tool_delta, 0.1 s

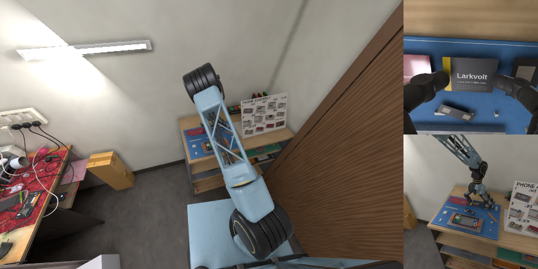R 79 822 801, 1 100 0, 96 -1 28, 59, tips 0 -42 163, 30 124 157, 0 41 164, -30 124 157. Camera 851, 0 75 66, 100 0 0

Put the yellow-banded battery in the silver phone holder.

R500500499500500500486t500502503i500497503m500493501r500496503
